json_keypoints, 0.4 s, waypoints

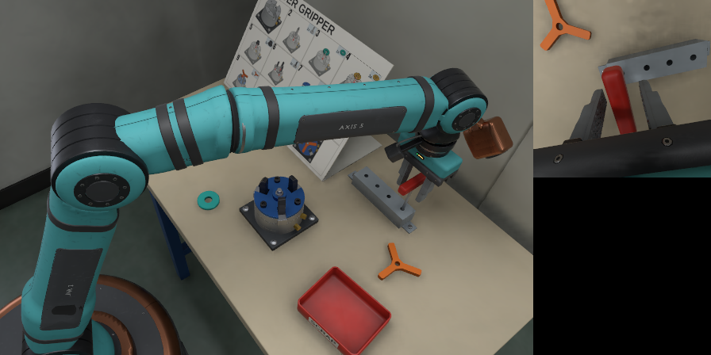R 827 -143 108, -5 -1 -100, -17 99 0, 41. Camera 324 -507 840, 27 55 -79, 90 -44 0
{"arm": {"points": [833.2, -141.5, 227.7, 831.9, -172.3, 107.9, 821.8, -112.7, 107.9]}}

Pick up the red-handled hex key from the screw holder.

{"arm": {"points": [833.0, -141.7, 216.3, 832.0, -172.6, 96.4, 821.9, -112.9, 96.4]}}
